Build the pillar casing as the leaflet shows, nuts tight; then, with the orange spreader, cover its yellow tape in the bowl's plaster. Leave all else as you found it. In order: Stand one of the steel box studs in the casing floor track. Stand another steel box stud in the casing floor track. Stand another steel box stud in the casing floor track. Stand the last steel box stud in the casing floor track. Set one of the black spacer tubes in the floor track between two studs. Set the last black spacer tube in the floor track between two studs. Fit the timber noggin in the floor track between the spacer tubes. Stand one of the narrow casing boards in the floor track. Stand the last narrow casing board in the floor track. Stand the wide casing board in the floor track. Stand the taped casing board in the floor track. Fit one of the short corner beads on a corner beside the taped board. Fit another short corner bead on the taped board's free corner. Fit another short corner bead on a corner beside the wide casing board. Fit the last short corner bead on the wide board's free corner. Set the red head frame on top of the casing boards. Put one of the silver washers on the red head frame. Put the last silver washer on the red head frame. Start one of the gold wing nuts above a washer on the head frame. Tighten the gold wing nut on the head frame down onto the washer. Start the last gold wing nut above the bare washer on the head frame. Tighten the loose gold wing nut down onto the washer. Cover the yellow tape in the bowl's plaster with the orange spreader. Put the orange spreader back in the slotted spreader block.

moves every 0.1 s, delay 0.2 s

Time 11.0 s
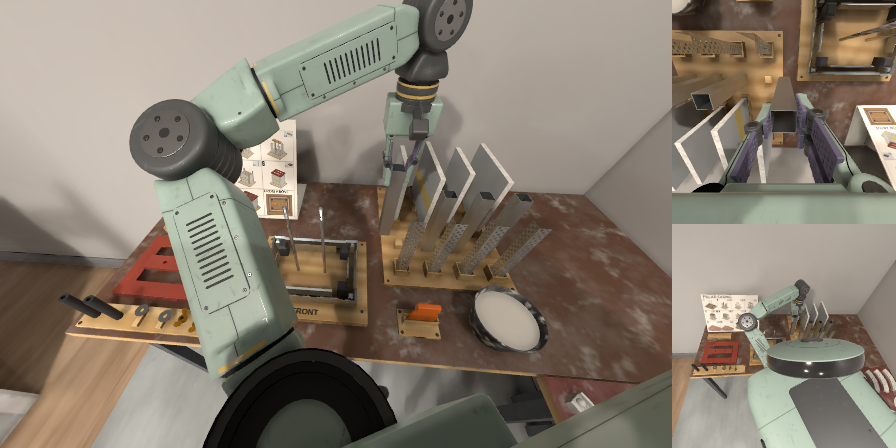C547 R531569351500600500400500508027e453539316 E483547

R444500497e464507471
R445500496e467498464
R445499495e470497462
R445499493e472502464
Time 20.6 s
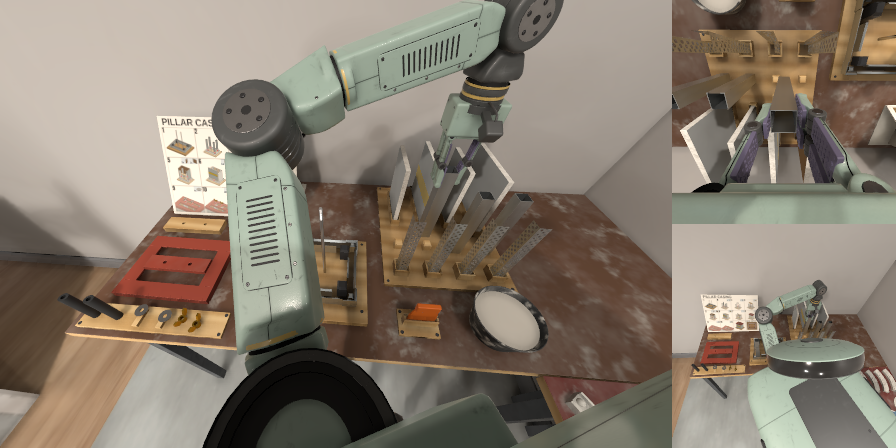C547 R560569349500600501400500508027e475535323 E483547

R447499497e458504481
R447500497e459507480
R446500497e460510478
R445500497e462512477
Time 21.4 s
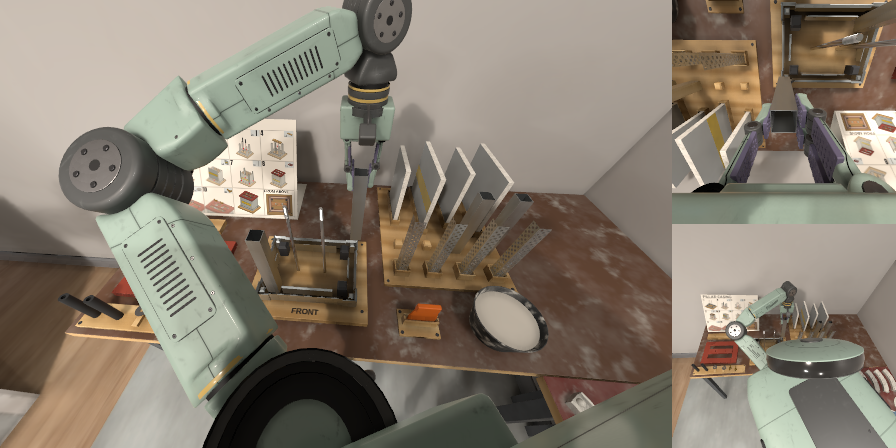C547 R512569347501600501400501508027e438543306 E483547

R447499497e476496461
R450500497e480498465
R454501497e483505473
R459503498e485508478
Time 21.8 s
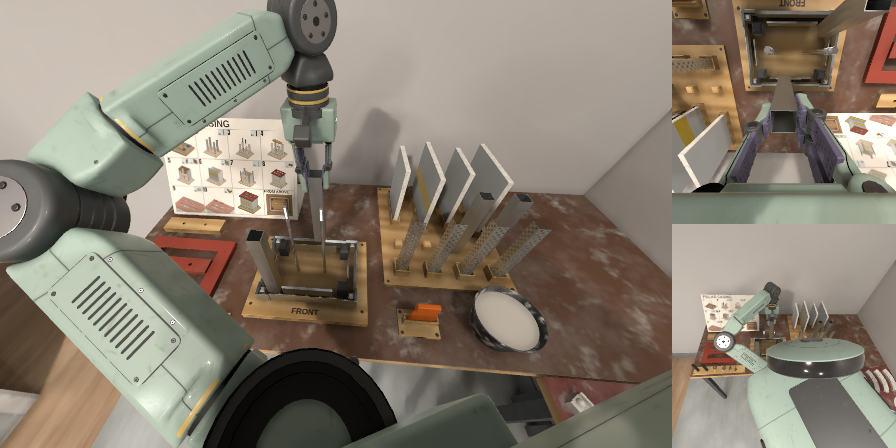C547 R491570346501600500400501508027e426542290 E483547

R468505499e491501481
R476504499e495493480
R484502499e497494486
R490501499e498498493
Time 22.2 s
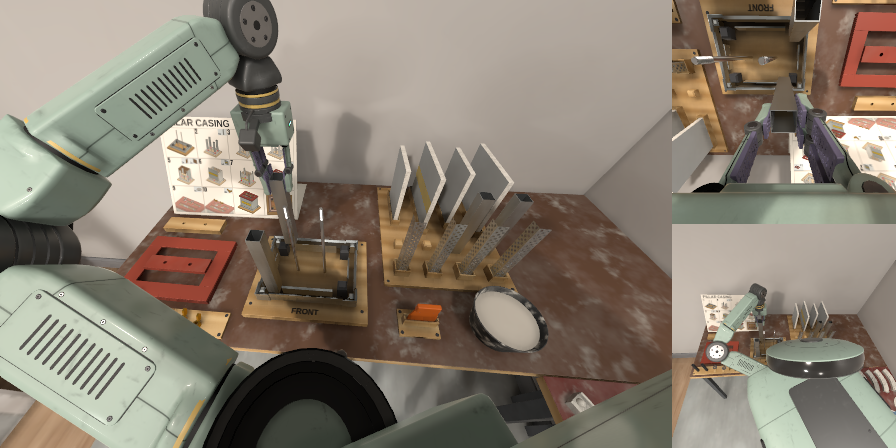C547 R471571345501600500400501508027e419544279 E483547

R495501500
hold
hold
hold
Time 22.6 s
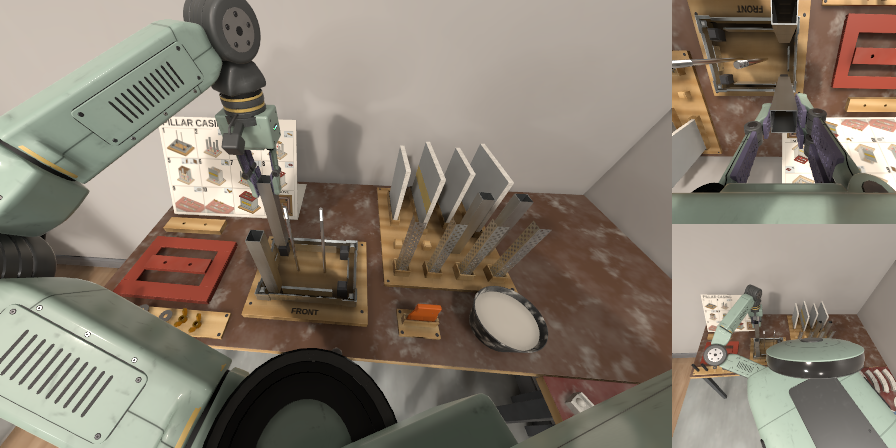C547 R466572345500600500400500508027e418543275 E483547

hold
R501505500
R501511500
R500518500
R500522499
R500521500
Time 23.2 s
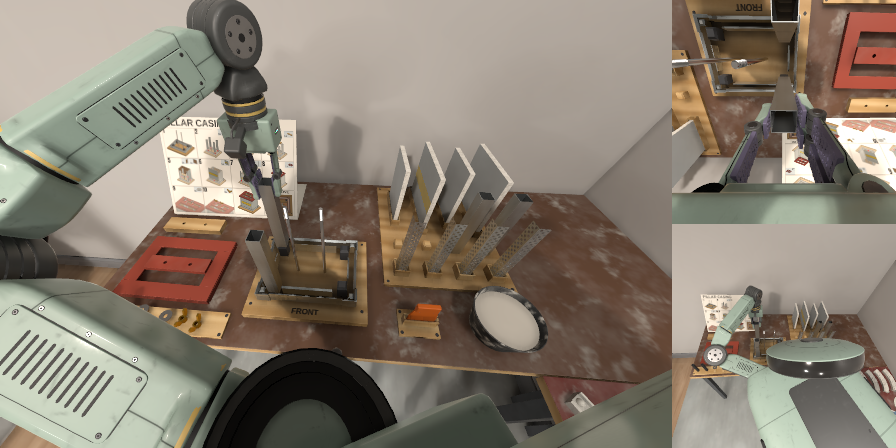C547 R466574345500600500400500508027e417544275 E483547

R500516500
R500510500
R500506500
R500503500
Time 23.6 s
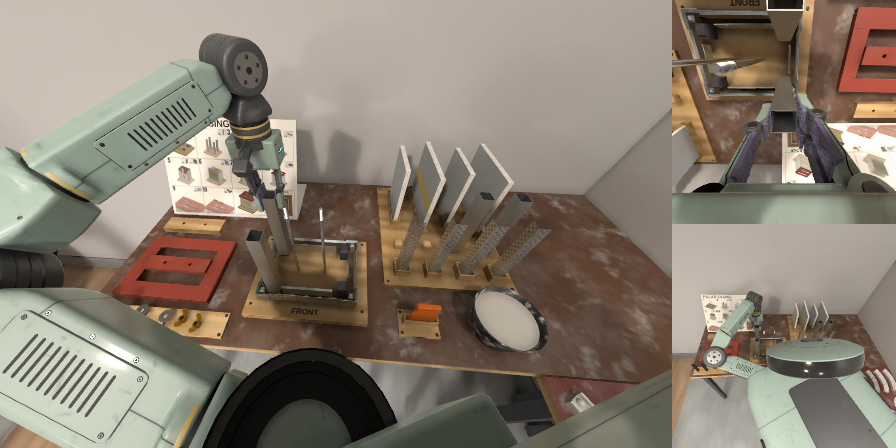C547 R466583345500600500400500508027e415548275 E483547

hold
hold
R500500500500500500510
hold
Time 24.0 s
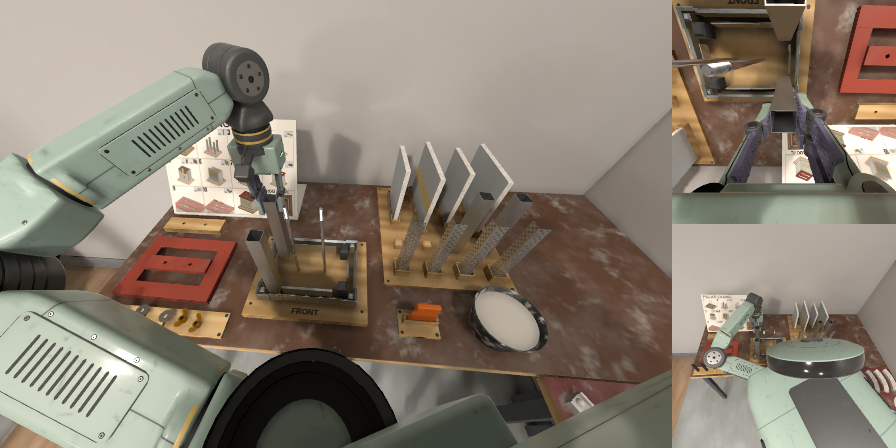C547 R466584345500600500400500508027e415549275 E483547

hold
hold
hold
hold
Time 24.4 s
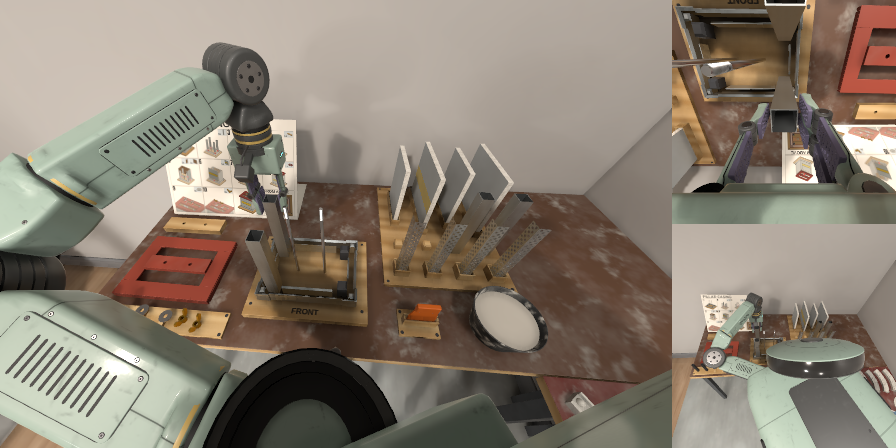C547 R466584345500600500400500508037e415549275 E483547

R500496500
R500488500
R500477500
R501468500
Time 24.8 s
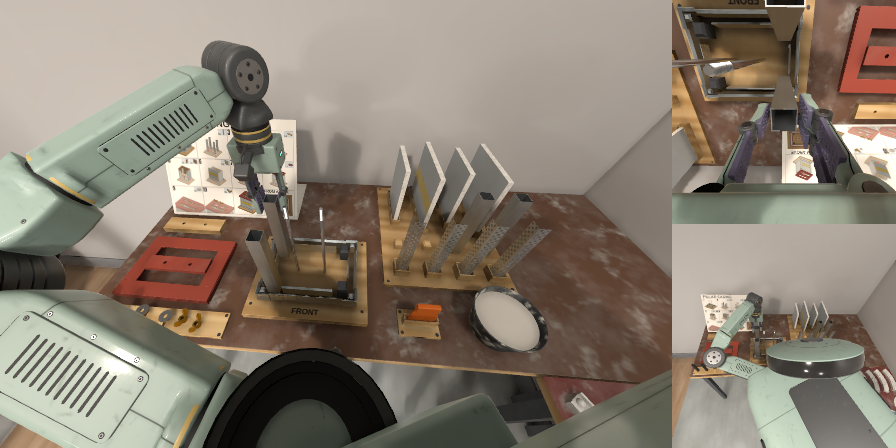C547 R466583345500600500400500508038e415549275 E483547

R507470500500501500508e510481504
R517480501
R530490501
R544498501
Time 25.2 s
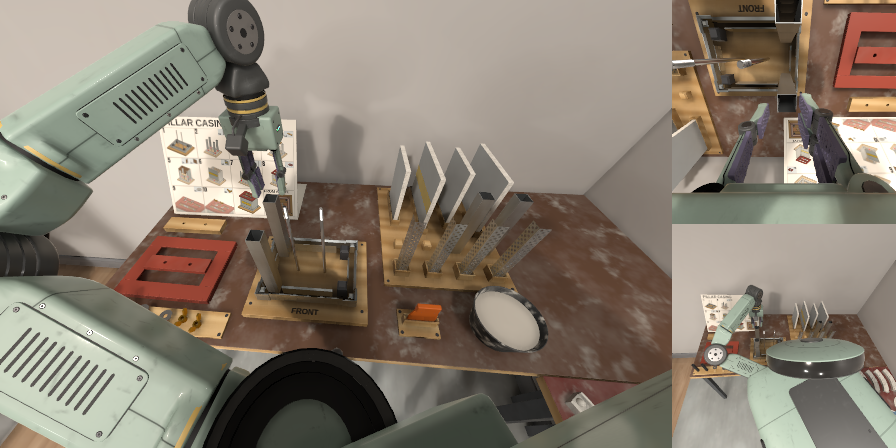C547 R467572345500600500400500508038e418543276 E483547

R554502501
R559503502e524484528
R561503502
R561503502e529497539
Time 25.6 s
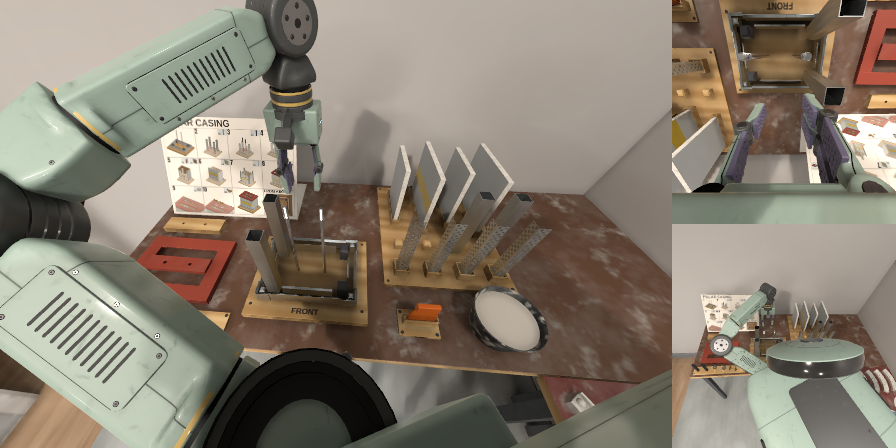C547 R488570345500600500400500509046e424537284 E483547

R561503502e531502541
R562503502e536504542
R562502501e540505541
R562503501
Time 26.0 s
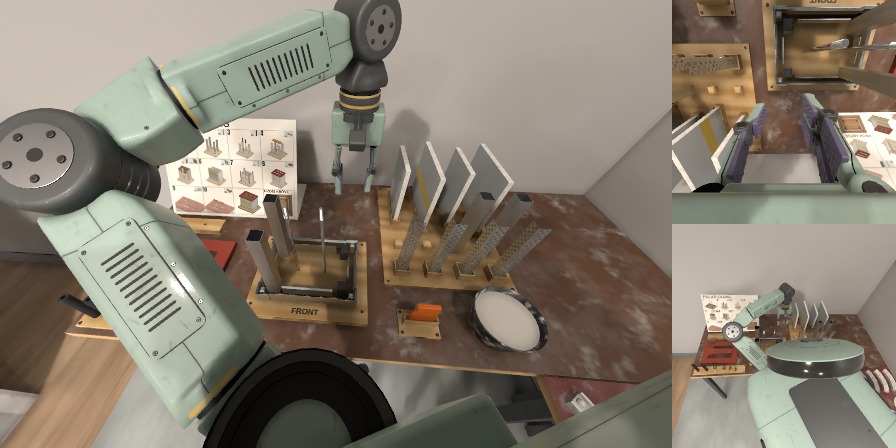C547 R514571346499600500400499509046e437534299 E483547

R560503502e546498530
R560502502e548507531
R561503502e551507528
R562504503
